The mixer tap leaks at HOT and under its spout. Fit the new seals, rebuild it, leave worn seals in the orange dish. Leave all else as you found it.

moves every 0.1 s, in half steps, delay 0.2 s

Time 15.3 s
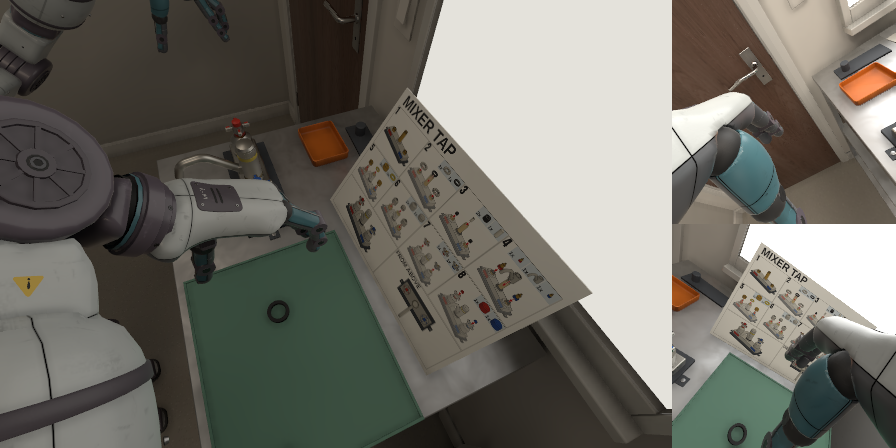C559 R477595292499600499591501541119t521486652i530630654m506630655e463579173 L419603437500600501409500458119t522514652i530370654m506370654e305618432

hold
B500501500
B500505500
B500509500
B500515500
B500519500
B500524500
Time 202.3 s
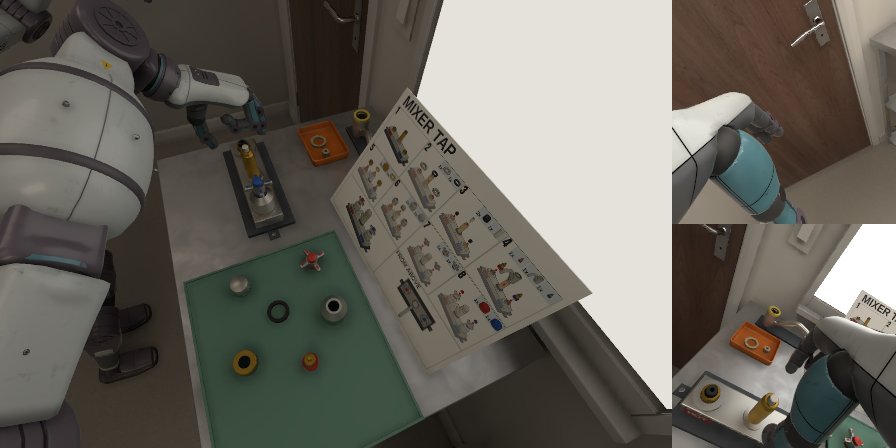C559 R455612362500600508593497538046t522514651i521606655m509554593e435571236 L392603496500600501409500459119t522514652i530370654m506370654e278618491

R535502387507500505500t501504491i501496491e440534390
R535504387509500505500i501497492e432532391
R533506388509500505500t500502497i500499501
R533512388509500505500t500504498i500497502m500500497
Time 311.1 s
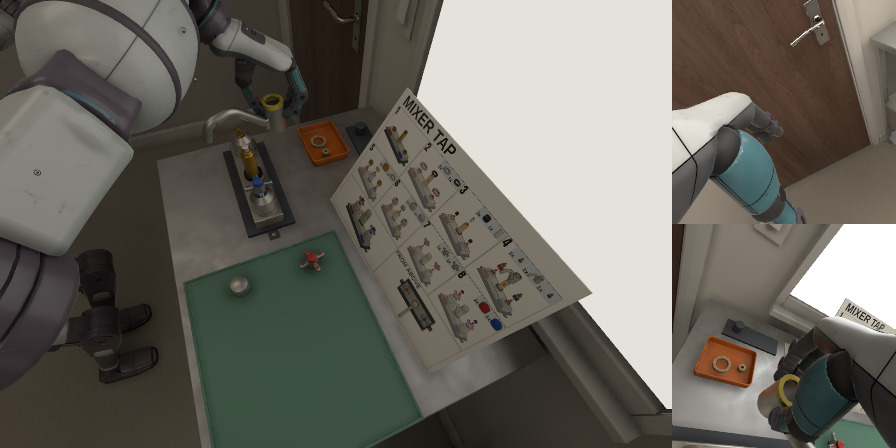C559 R471605377499600494600502506032t521531653i534583654m509584654e436551263 L392603496500600501409500459119t522514652i530370654m506370654e278618491

R455490469496530503500e492482501
R470498478496522503500e496490503
R482510489497512505500e501498504
R487518492499506504500
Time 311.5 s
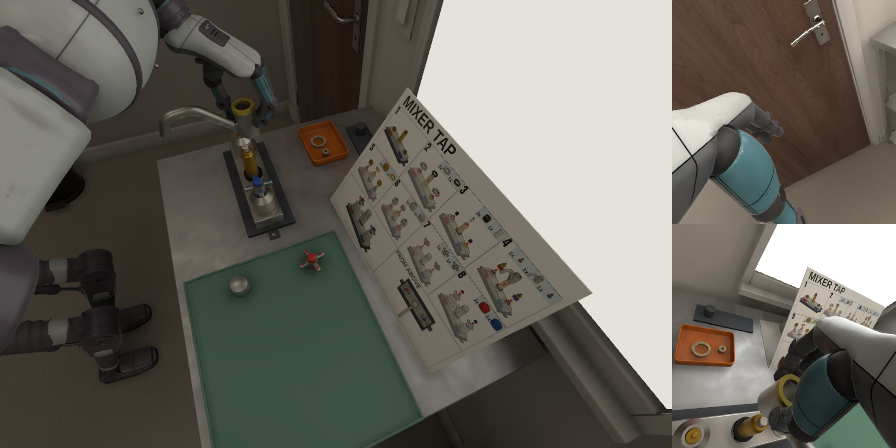C559 R459602369497600495598501481032t521531653i534583654m509584654e434547261 L392603496500600501409500459119t522514652i530370654m506370654e278618491

R489526496
R493524497498502502500
R498514498
R500504500
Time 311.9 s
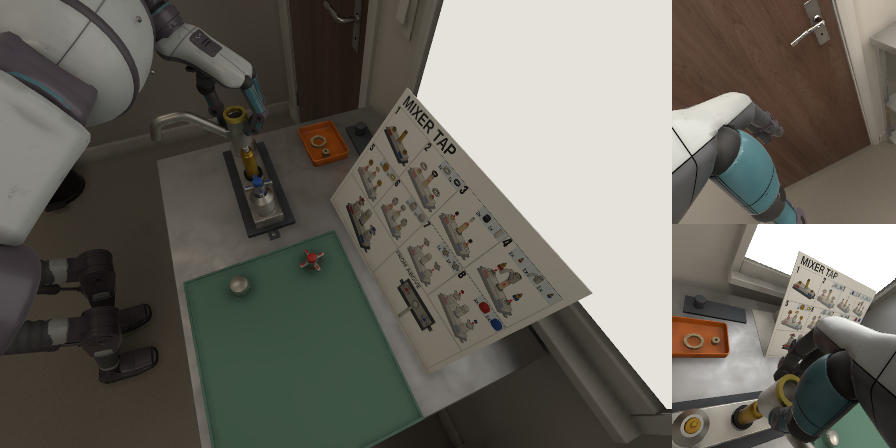C559 R456605367496600494597503475032t521531653i534583654m509584654e434547261 L392603496500600501409500459119t522514652i530370654m506370654e278618491

hold
hold
R500498500502500500500
R502500502504498499500
R504504501504498501500
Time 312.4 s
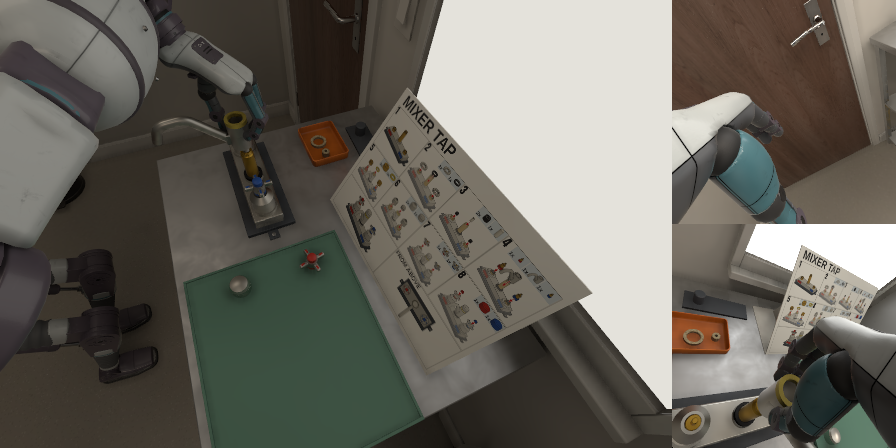C559 R456607366495600494597503475032t521531653i534583654m509584654e434548261 L392603496500600501409500458119t522514652i530370654m506370654e277618491

R502508502
R500510500502500500500
R500510500
R500510500
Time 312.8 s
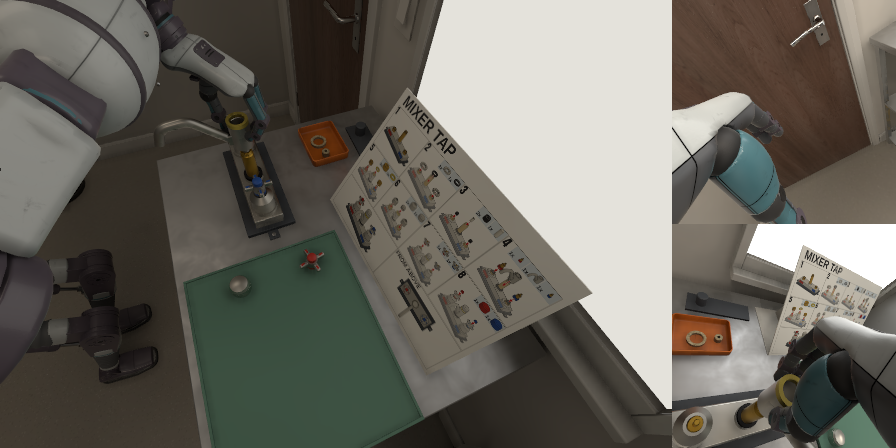C559 R456608367495600496597504476032t521531653i534583654m509584654e435550260 L392603496500600501409500459119t522514652i530370654m506370654e277618491

R500510500
R500510500
R500510500
R500510500
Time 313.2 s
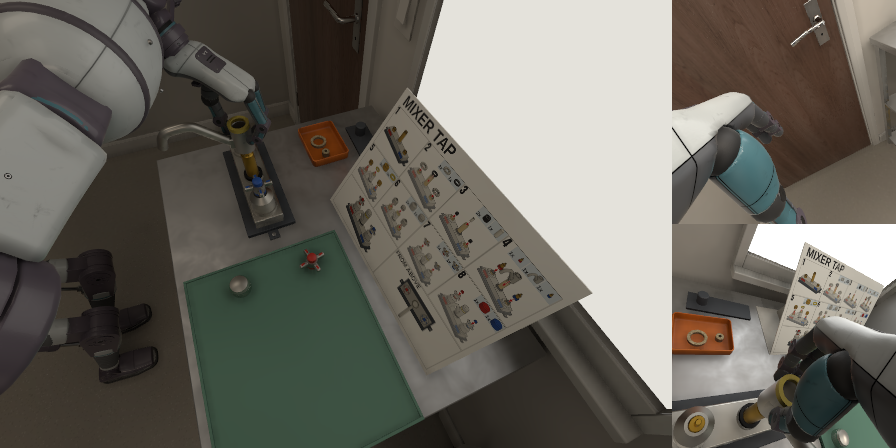C559 R456611367496600497597503476032t521531653i534583654m509584654e435551260 L392603496500600501409500458119t522514652i530370654m506370654e277618491

R500510500e498496502
R500510500e498496502
R498508500
R498508500
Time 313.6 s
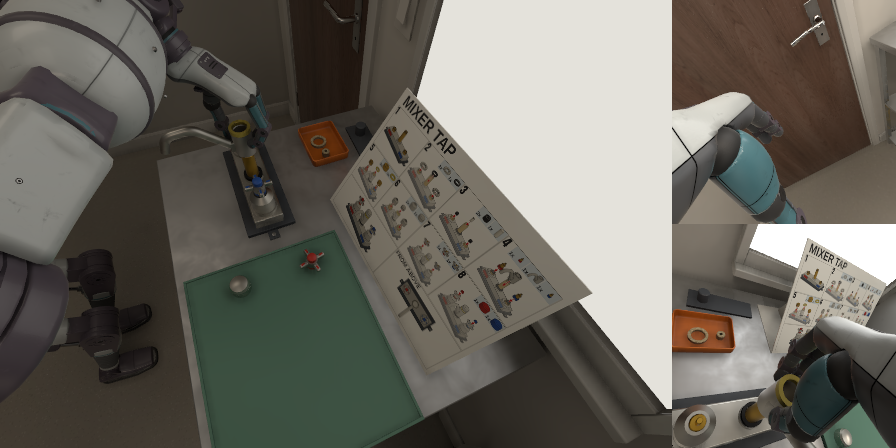C559 R456613367496600497597503476032t521531653i534583654m509584654e436552260 L392603496500600501409500458119t522514652i530370654m506370654e278618491

R500510500
R502510500
R500510500
R500508500t504535488m499484495
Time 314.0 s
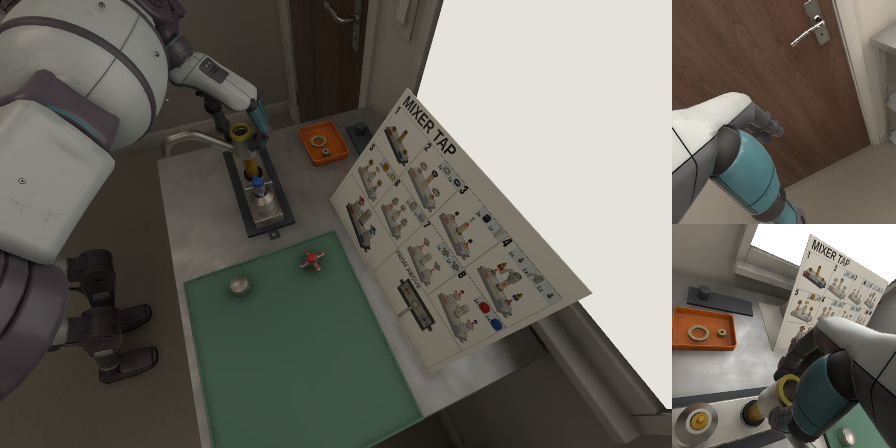C559 R456615367496600497597503476032t521531653i534583654m509584654e436552260 L392603496500600501409500458119t522514652i530370654m506370654e278618491

hold
hold
hold
R500514500
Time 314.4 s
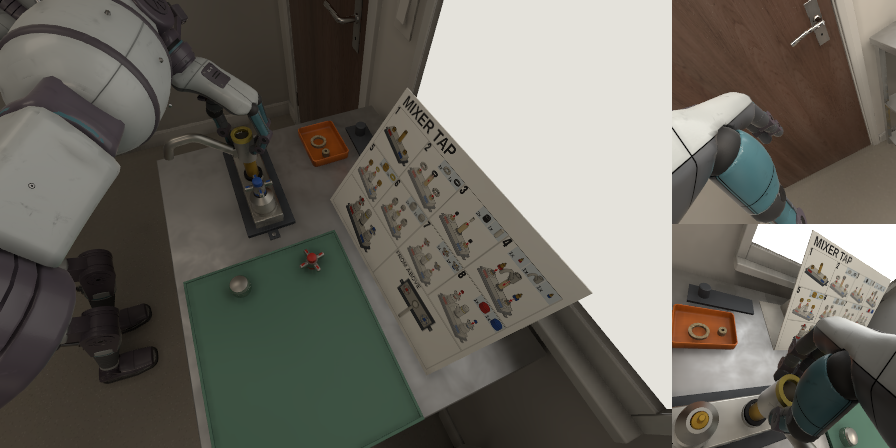C559 R456617367496600497597503476032t521531653i534583654m509584655e436553260 L392603496500600501409500458119t522514652i530370654m506370654e278618491

R500530500
R500548502
R500554502e507520509
R500548502
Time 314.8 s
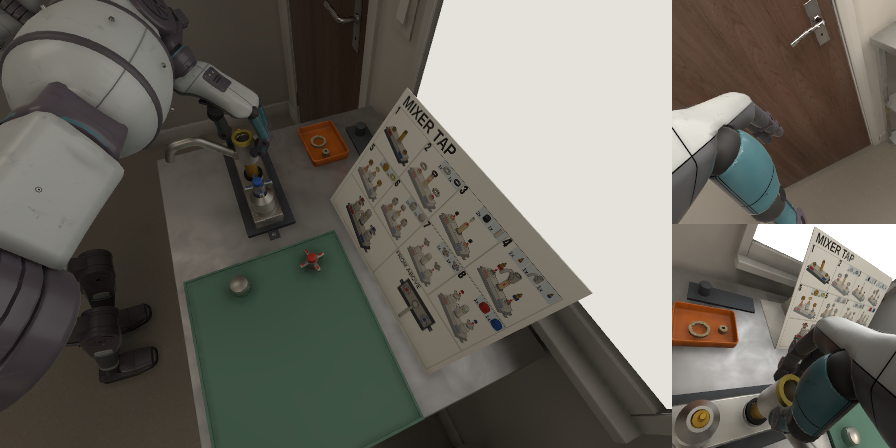C559 R456621367496600497597503476032t521531653i534583654m508584655e437556260 L392603496500600501409500458119t522514652i530370654m506370654e278618491

R500534500
R500516500t504534489m500484494
hold
hold
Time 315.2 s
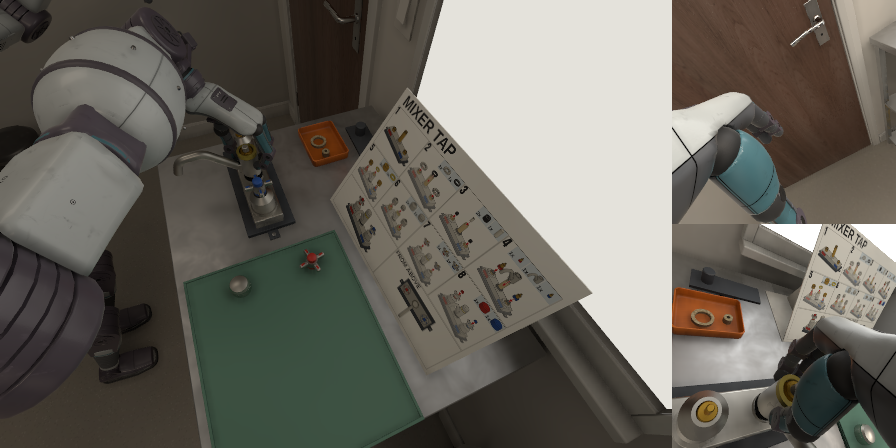C559 R456629367496600497597503476032t521531653i534583654m508584655e438559261 L392603496500600501409500458119t522514652i530370654m506370654e278618491

R500502502
hold
Rt504533489i498484495m499485494
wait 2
R500502500t502517496i499492498m500492498
Rt500501500i499500500m501500500
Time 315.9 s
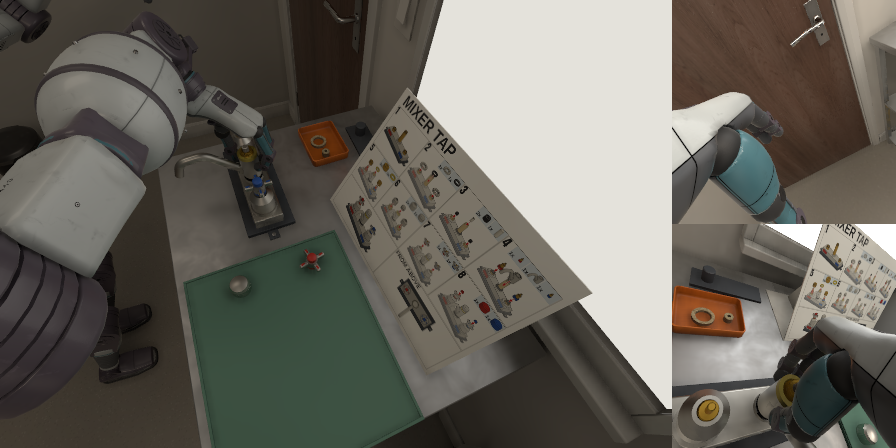C559 R456630367496600497597503476032t521531653i534583654m509584655e438559261 L392603496500600501409500458119t522514652i530370654m506370654e278618491

R500500500t500499500i500501500m500501500
R500498502i500501500
R500486500t500500499i500501500m500501500
R500468500i500501500m500501500
R500434500t500496500i500505500m500505500e489470496
R500410500t501493500i500508500m500508499e483454495
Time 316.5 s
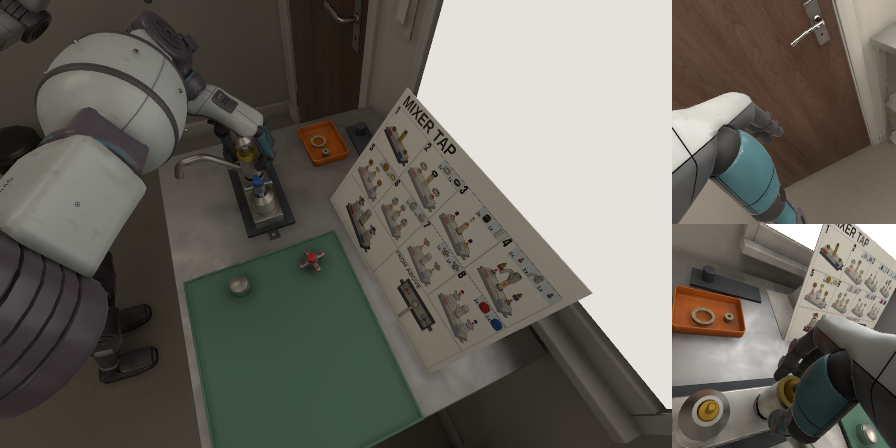C559 R456628367496600497597503476037t520528653i534585654m509586655e438558261 L392603496500600501409500458119t522514652i530370654m506370654e278618491

R499410492t501495500i500506500m500506499
R498432484t501498500m500502500
R501458480500494500500t500501500
R503478479500486500500
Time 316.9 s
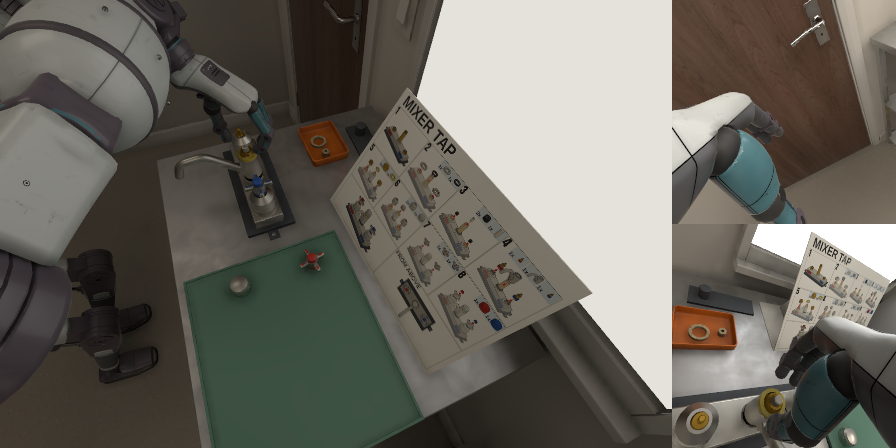C559 R456614367496600497597503476049t521522653i534592654m509593654e436552260 L392603496500600501409500458119t522514652i530370654m506370654e278618491

R501492469500476500500
R499494456500468500500
R499500443502462500500e481520404
R500506437502458500500e477530392
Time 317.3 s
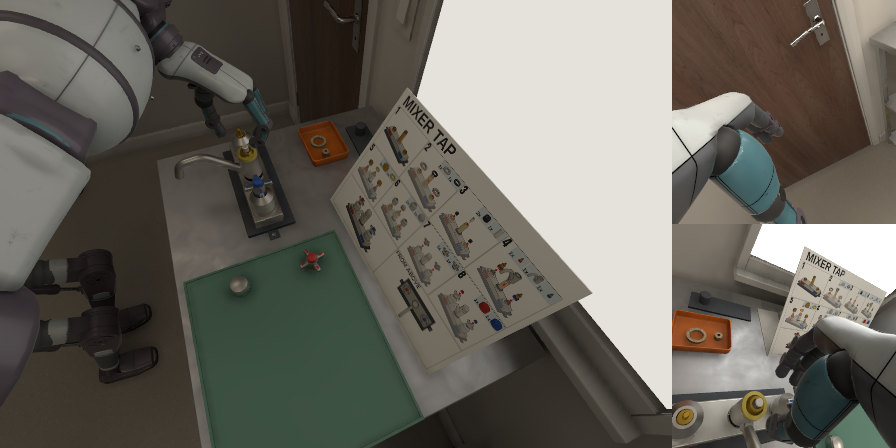C559 R456608362496600496599503485049t521523653i534592654m509593655e434551252 L392604496500600501409500459119t522514652i530370654m506370654e278618491

R500512435502458502500e481558394
R502512435502460502500e480570396
R502516435502460502500e472566401
R502514435502460500500e462552403
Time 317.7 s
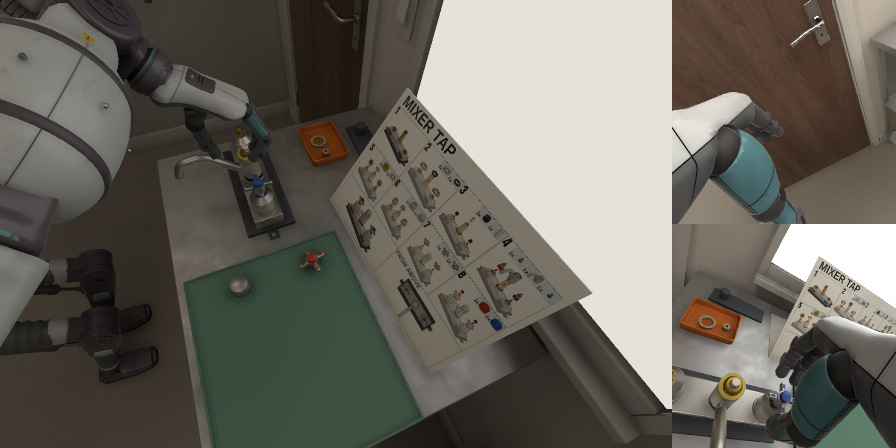C559 R456609350498600496599503513049t521523653i534592654m509593655e430558233 L392603496500600501409500459119t522514652i530370654m506370654e277618491

R500514435502460500500e457548406
R500518437502460500500e451542408
R501524439502460502500
R501526443502460502500
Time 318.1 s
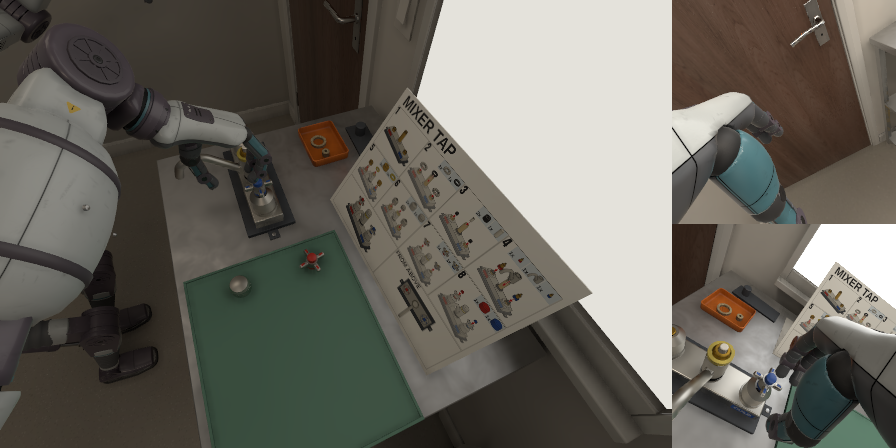C559 R456612337499600497591502540049t521523653i534592654m509593655e424569213 L392603496500600501409500459119t522514652i530370654m506370654e277618491

R503528445502460502500
R503532445502460502500
R502536445502460502500
R502540447502460500500
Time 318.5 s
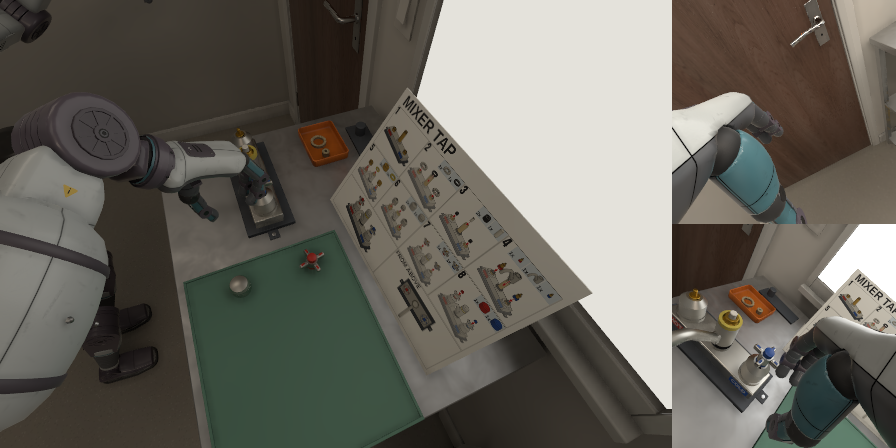C559 R457617326499600497576502565049t521523653i534592654m509593655e414578197 L392603496500600501409500459119t522514652i530370654m506370654e278618491

R502542449502460500500
R500544451502460502500
R500544451502460502500
R501544453502460500500
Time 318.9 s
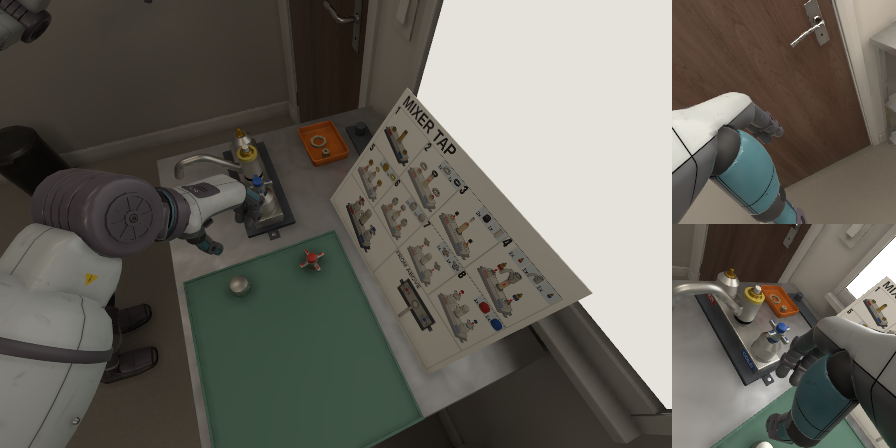C559 R457624315500600498555501584049t521523653i534592654m509593655e404586187 L392603496500600501409500459119t522514652i530370654m506370654e278618491

R501542457500464500500
R502536463500468500500
R502524473500476502500
R501516484500486502500
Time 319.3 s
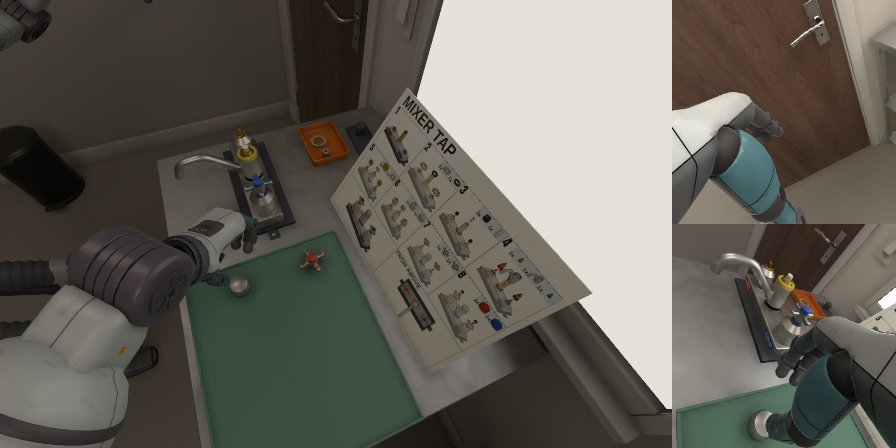C559 R457634304500600500527500596049t521523653i534592654m509593655e397591180 L392603496500600501409500459119t522514652i530370654m506370654e278618491

hold
R500502498
hold
hold
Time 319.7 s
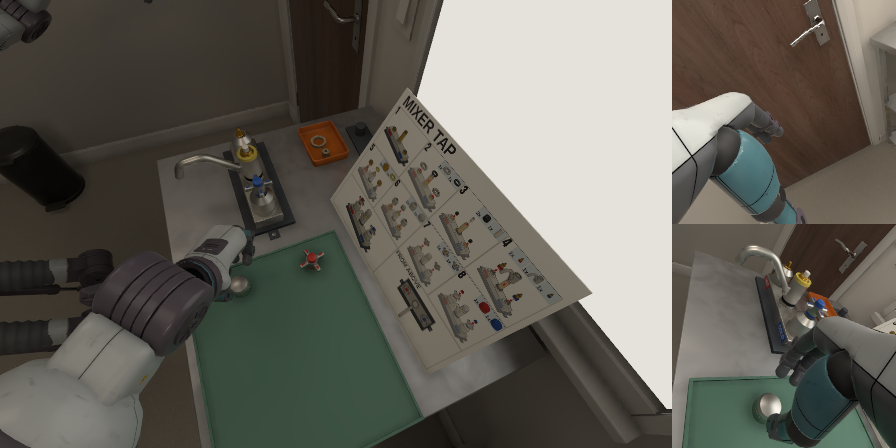C559 R457637302500600500518500598049t521523653i534592654m509593655e396592180 L392603496500600501409500458119t522514652i530370654m506370654e278618491

R500512498
R500526498498500498500
R498542498
R498550498e500502498
R500544498e498500498
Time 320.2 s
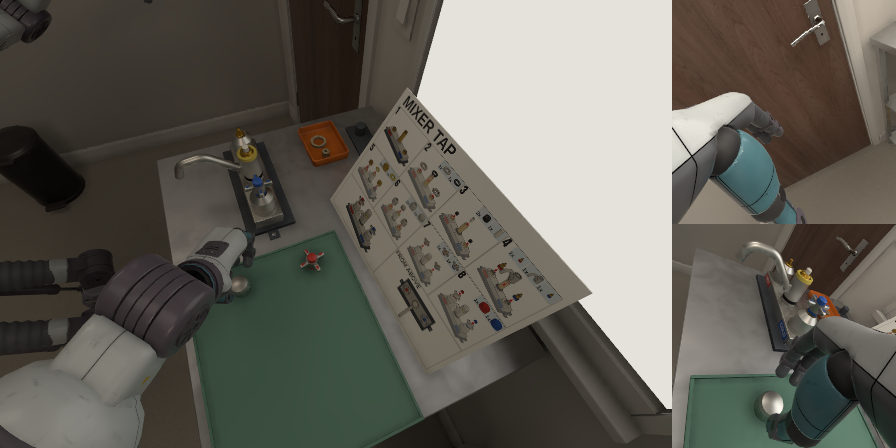C559 R457640301500600499518501598049t521523653i534592654m509593655e396593180 L392603496500600501409500459119t522514652i530370654m506370654e278618491

R502528500
R500512500
hold
hold
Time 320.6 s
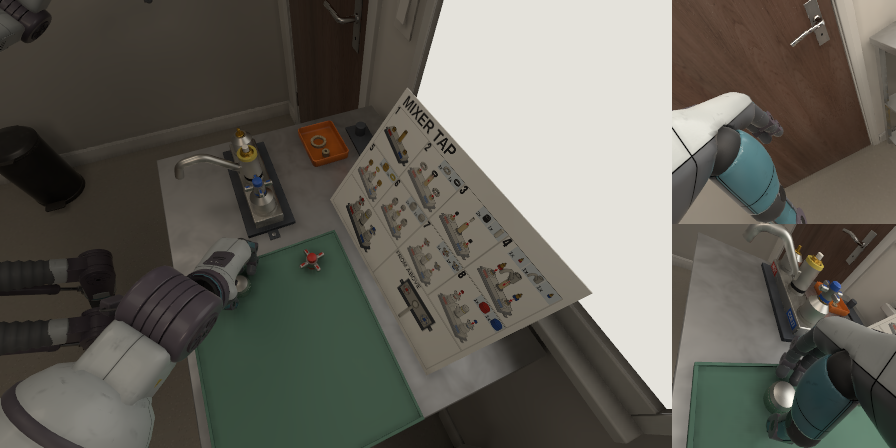C559 R457647301500600499518501598049t521523653i534592654m509593655e396593179 L392603496500600501409500459119t522514652i530370654m506370654e278618491

hold
Rt500503500i499497500m500496500
Rt500506500i499494500m500493500
Rt500509500i500491500m500490500
Rt500510500i500490500m500495500
